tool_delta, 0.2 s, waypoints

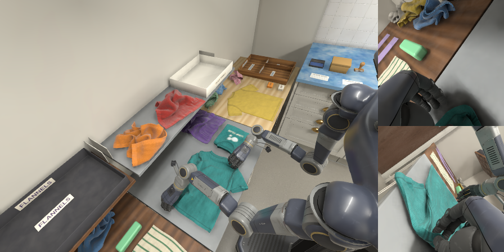R 188 949 594, -47 87 -13, -48 -37 -80, 0, tips 15 47 121, 22 59 125, 4 58 124, -13 55 122, -27 56 109. L -171 955 402, 0 100 0, 85 0 53, 31, tips 15 -24 124, 21 -69 125, 4 -71 125, -12 -73 122, -28 -75 109. Base. Camera 978, -6 71 70, 100 8 0

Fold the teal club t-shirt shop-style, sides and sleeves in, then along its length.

R500500500500500500501t501509496i498490497m499498499r500501500l500500500 L500500509500500500505t500503500i500497500m500499500r500500500l500500500 B500500500
